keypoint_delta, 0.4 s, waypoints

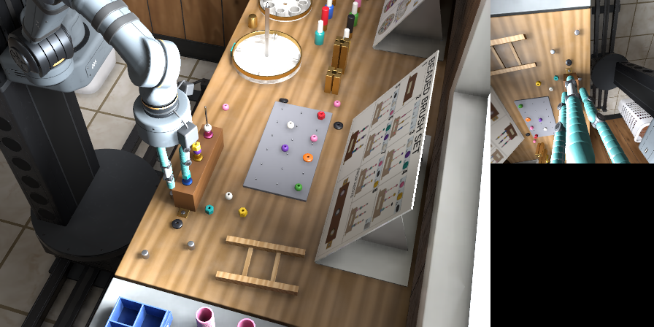R -165 961 742, 0 100 1, -94 0 -34, 32. Base. Camera 1122, -2 78 62, 100 2 0

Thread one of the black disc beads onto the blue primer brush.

R493608480503500483498500511
